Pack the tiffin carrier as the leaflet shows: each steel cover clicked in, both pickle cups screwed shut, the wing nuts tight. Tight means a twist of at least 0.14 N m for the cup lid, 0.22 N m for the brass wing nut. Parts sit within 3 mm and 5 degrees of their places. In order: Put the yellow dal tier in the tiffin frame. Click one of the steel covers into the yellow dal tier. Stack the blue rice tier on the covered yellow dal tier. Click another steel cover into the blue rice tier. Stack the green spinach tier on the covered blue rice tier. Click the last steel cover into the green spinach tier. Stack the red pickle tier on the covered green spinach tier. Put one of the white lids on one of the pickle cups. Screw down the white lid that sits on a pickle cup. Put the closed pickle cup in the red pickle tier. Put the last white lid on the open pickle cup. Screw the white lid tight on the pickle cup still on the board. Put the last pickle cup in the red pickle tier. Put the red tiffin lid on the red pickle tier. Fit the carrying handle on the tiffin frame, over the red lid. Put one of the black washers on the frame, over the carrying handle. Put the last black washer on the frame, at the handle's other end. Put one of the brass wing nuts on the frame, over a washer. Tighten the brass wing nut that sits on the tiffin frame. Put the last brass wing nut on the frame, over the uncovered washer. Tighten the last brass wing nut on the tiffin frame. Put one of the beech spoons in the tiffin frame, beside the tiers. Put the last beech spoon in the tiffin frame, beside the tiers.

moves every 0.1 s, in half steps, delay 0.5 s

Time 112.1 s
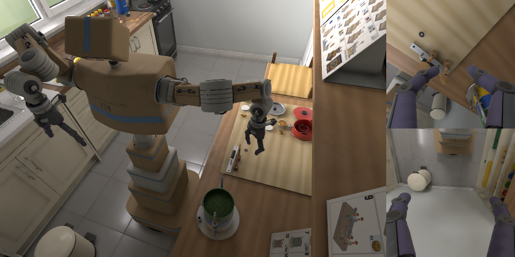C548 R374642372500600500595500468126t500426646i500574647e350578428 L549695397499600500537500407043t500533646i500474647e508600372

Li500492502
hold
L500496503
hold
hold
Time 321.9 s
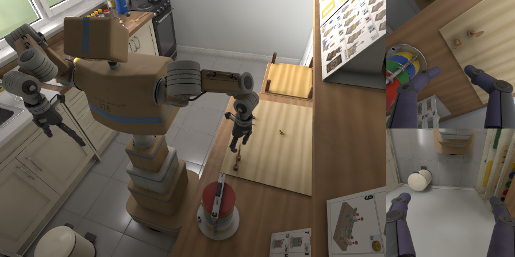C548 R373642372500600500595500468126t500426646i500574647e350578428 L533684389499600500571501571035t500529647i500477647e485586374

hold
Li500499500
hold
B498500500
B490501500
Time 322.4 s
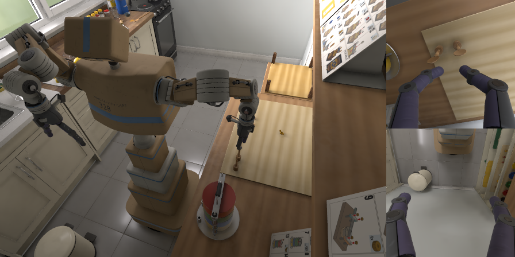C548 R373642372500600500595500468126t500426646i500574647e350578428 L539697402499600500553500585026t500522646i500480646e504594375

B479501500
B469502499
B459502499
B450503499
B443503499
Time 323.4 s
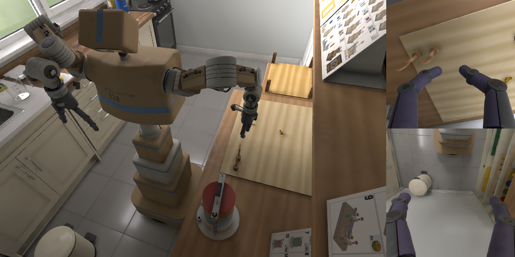C548 R381642392500600500595500468126t500426646i500574647e357578446 L547697422500600500553500585027t500522646i500478647e511594392

B439504499
B444503499
B450503499
B460502500
B470502500
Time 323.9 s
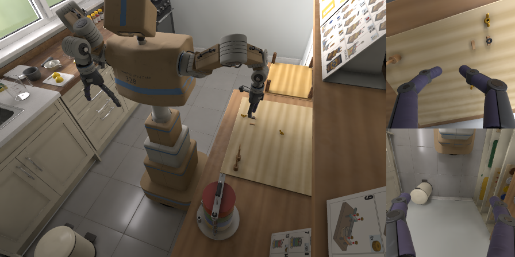C548 R394642426500600500595500467126t500426646i500574647e370578478 L560697454500600500554500584027t500522646i500478647e524594424

B480501500
B490501500
hold
hold
hold
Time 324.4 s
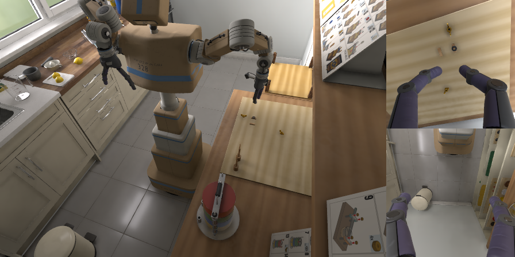C548 R404642450500600500594500467126t500426646i500574647e381578504 L570697479499600500554500584027t500522646i500478647e534594449

hold
hold
L499516504
L497538500498500499500
L497560497
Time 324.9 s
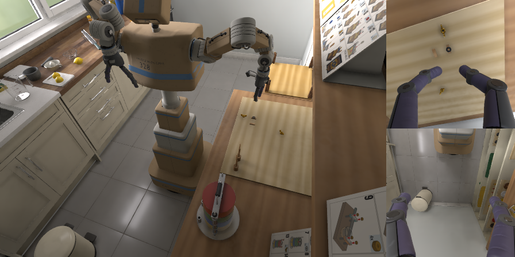C548 R406642453500600500594500467126t500426646i500574647e383578509 L571697481500600500554500584027t500522646i500478647e536594454

L497576497
L497582500
L497574500
L496560502
L497540500
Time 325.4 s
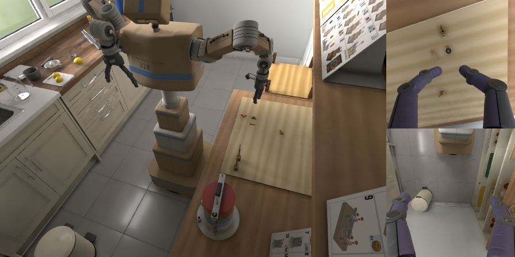C548 R406642453500600500594500467126t500426646i500574647e383578510 L571703481500600500554500584027t500522646i500478647e539597454

L497518500
hold
hold
hold
L499508502500492500500
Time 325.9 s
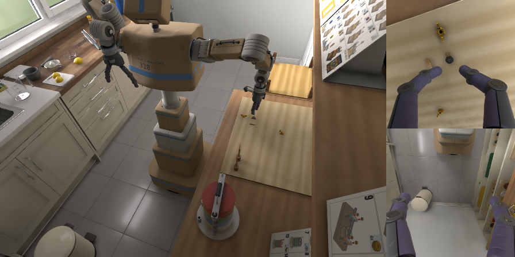C548 R406642453500600500594500467126t500426646i500574647e383578510 L571723480500600500554500584027t500522646i500478647e549609453

L499520502500486500500
L497530503500486500500
L497538503500490500500
L497532503
L499518502
L497506503
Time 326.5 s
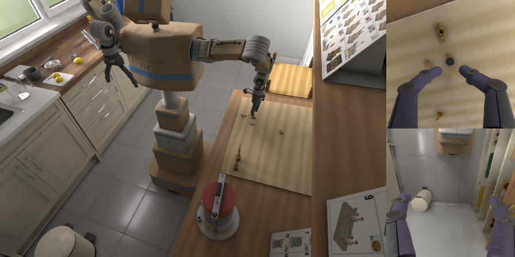C548 R406642453500600500594500467126t500426646i500574647e383578509 L571725480500600500552500585027t500522646i500478647e551612453

hold
hold
Lt500494500i500505500
hold
Li500505500
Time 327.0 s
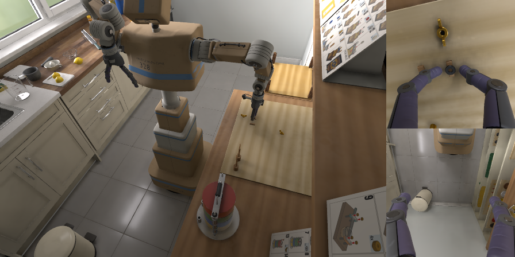C548 R406642453500600500594500467126t500426646i500574647e383578509 L571734480500600500546500589027t500522646i500478647e555617454

Lt500494500i500505500
Lt500494500i500505500
Lt500494500i500505500
Lt500497498i500504498
Lt500494497i500510496
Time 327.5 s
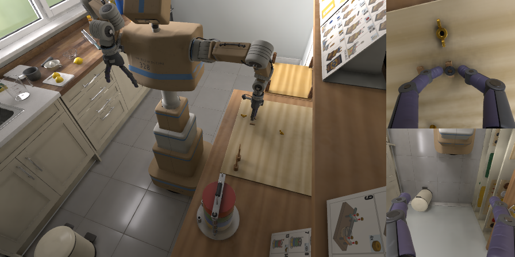C548 R406642453500600500594500467126t500426646i500574647e383578509 L571734480500600500546500589021t500518646i500481647e555617454

Lt500491495i500514493
Li500513494
Li500513495
hold
hold
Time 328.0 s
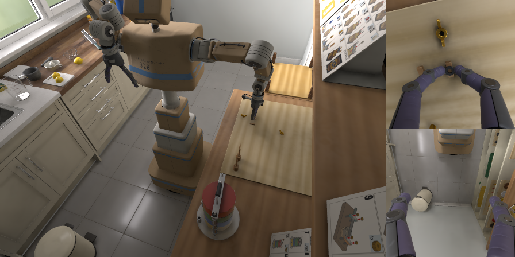C548 R406642453500600500594500467126t500426646i500574647e383578509 L571734480500600500546500589014t500514647i500484647e555617454

hold
L500478503498508499500
L499456502498518499500
L494436492500528500500
L487430481500534500500
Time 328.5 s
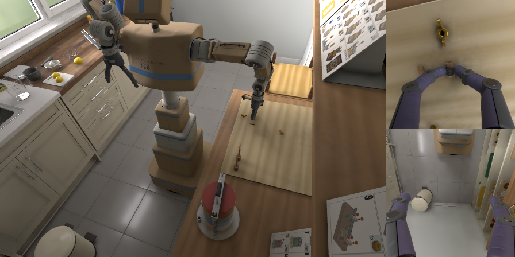C548 R406642453500600500594500467126t500426646i500574647e383578509 L570734480500600500546500589012t500513646i500485646e555617454

L481432469500536500500
L476432460500536500500e431446483
L473434454502536501500e425446488
L473434454502536501500
L474436456500536500500
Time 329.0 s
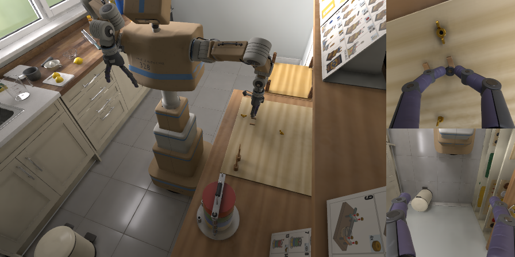C548 R406642453500600500594500467126t500426646i500574647e383578510 L570726479500600500556500583012t500513646i500485646e550612452

L474434456499536502500
L474434456499536502500
L474436456500536500500
L474434456500536500500
L474436456500536500500
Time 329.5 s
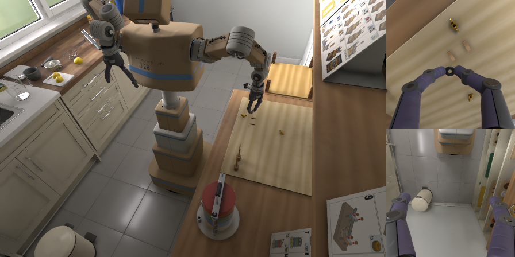C548 R406642453500600500594500467126t500426646i500574647e383578510 L564709468500600500580499560012t500513646i500485646e532599448

L474434456500536500500
L474434453500536503500
L474434453500536503500
L474436456499536502500
L474436456500536500500e476478527
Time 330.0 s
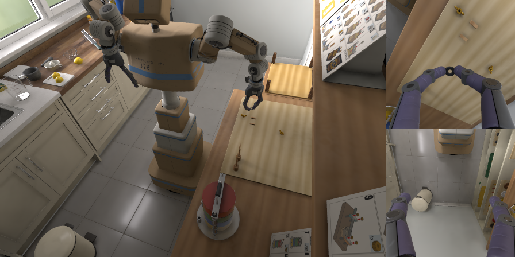C548 R406642453500600500594500467126t500426646i500574647e383578510 L558692456501600500595499531012t500513646i500485646e512589450

L475438458500534500500
L480450468499528502500
L485464477499520502500
L493480489499510502500
hold
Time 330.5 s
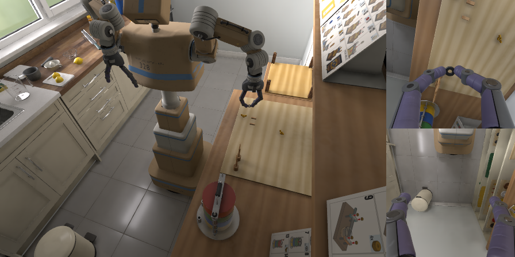C548 R406642453500600500594500467126t500426646i500574647e383578510 L551675443500600500600500498012t500513646i500485646e499583456

hold
hold
hold
hold
hold
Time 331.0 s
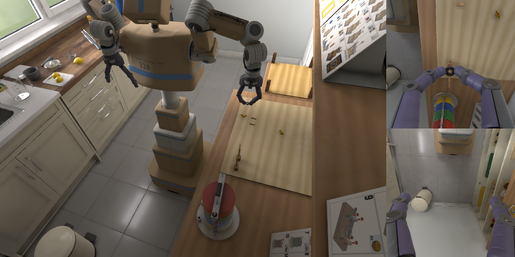C548 R406642453500600500594500467126t500426646i500574647e383578510 L546664434500600500597500476012t500513646i500485646e497579461

B504500500
B510499500
B516499500
B521498500
B526498500
L497496503 B530498501
B534498501
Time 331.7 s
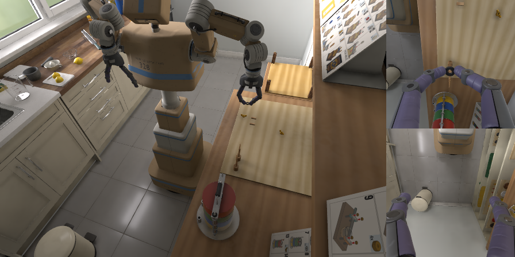C548 R406642453500600500594500467126t500426646i500574647e383578509 L547664434500600500597500476012t500513646i500485646e497579461

B538497500
B541497500
B543497501
B546496501
B548496500
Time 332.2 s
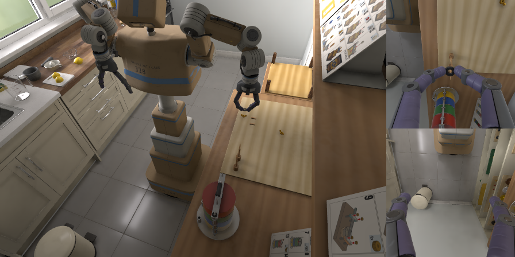C548 R401642442500600500594500467126t500426646i500574647e378578498 L542664423500600500597500476012t500513646i500485646e492579450

B547496500
R499498504 B547496500
B548497500
B545497501
B543497501
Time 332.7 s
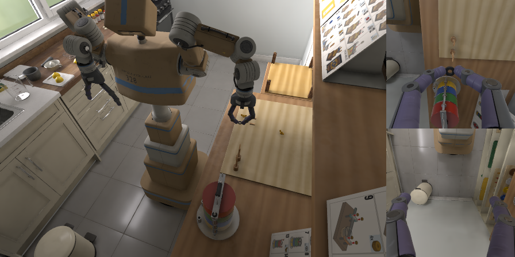C548 R392642421500600500595500467126t500426646i500574647e369578477 L533664403500600500597500476012t500513646i500485646e483579430

B541497500
B538497500
B536497500
B531497500
B526498501
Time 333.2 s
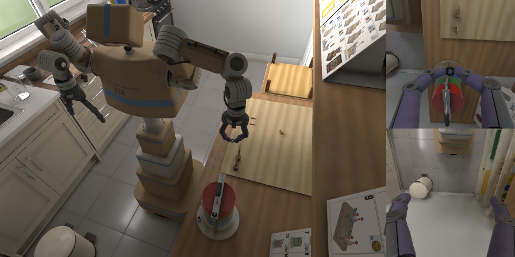C548 R382642398500600500595500468126t500426646i500574647e359578454 L523664380500600500597500476012t500513646i500485646e473579407

B521499501
B517499500
B511499500
B505499500
hold
